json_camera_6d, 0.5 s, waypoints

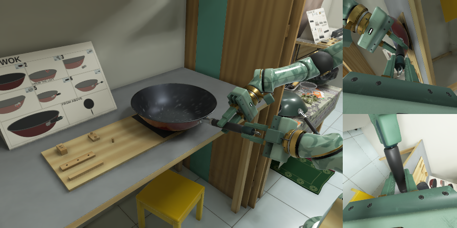R 164 39 800, -68 71 -19, -52 -64 -57, 23. L 221 49 736, -64 -17 75, -29 96 -3, 22. Base. Camera 537, 1 -87 -50
{"right": {"position": [0.164, 0.039, 0.800], "rotation": [0.525, 0.285, -0.802, -0.517, -0.641, -0.567], "gripper": 0.023}, "left": {"position": [0.221, 0.049, 0.736], "rotation": [0.710, 0.241, 0.662, -0.294, 0.955, -0.032], "gripper": 0.022}, "base": [0.000, 0.000, 0.000]}

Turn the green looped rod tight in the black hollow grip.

{"right": {"position": [0.165, 0.039, 0.801], "rotation": [0.527, 0.288, -0.800, -0.515, -0.641, -0.570], "gripper": 0.020}, "left": {"position": [0.220, 0.048, 0.736], "rotation": [0.010, 0.973, 0.232, -0.767, 0.156, -0.623], "gripper": 0.016}, "base": [0.000, 0.000, 0.000]}
